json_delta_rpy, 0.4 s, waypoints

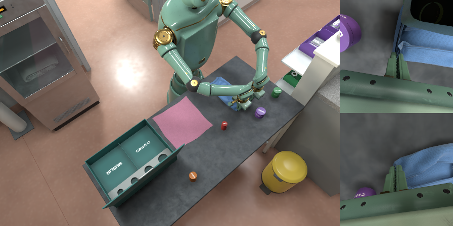R 555 -45 33, -6 6 -100, -100 -1 5, 3. L 555 60 33, -6 -7 -100, -100 0 6, 3. Base. Camera 981 -820 1398, -43 26 -86, 62 78 -8

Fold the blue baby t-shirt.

{"right": {"position": {"x": -25.2, "y": -0.5, "z": 45.2}, "rotation": {"roll": -0.1, "pitch": 0.3, "yaw": 0.0}, "grip": 0.04}, "left": {"position": {"x": -25.1, "y": 0.4, "z": 45.9}, "rotation": {"roll": 0.1, "pitch": 0.5, "yaw": -0.3}, "grip": 0.05}, "base": {"forward": 0.3, "left": 0.2, "turn_left": -0.1}}
